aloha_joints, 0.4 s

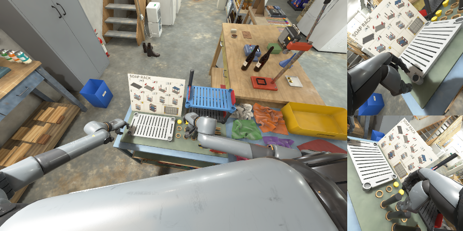R joints 1 55 -54 123 -3 -54 62, 416 -155 207, 0 0 -100, 98 21 0, 48, tips 17 14 123, 26 79 125, 6 79 125, -13 40 66. L joints 22 60 -66 91 49 -16 8, 505 268 107, 0 0 -100, -78 62 0, 19, tips 16 -22 123, 26 -71 125, 6 -44 75, -13 -40 66. Torso joints 917. Base. Head -10 59. Camera 116 -12 856, 51 -9 -86, -17 -99 0
[0.387, 1.051, -1.160, 1.580, 0.855, -0.279, 0.142, 0.20, 0.016, -0.022, 0.123, 0.026, -0.071, 0.125, 0.006, -0.044, 0.075, -0.013, -0.040, 0.066, 0.021, 0.961, -0.950, 2.144, -0.050, -0.950, 1.090, 0.50, 0.017, 0.014, 0.123, 0.026, 0.079, 0.125, 0.006, 0.079, 0.125, -0.013, 0.040, 0.066, 0.917, 0.000, 0.000, 0.000, -0.169, 1.028]

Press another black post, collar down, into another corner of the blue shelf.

[0.384, 1.052, -1.158, 1.582, 0.852, -0.280, 0.143, 0.20, 0.016, -0.022, 0.123, 0.025, -0.072, 0.125, 0.006, -0.044, 0.075, -0.013, -0.040, 0.066, 0.012, 0.945, -0.959, 2.115, -0.068, -0.929, 1.092, 0.50, 0.017, 0.014, 0.123, 0.026, 0.079, 0.125, 0.006, 0.080, 0.124, -0.013, 0.040, 0.066, 0.917, 0.000, 0.000, 0.000, -0.166, 1.026]
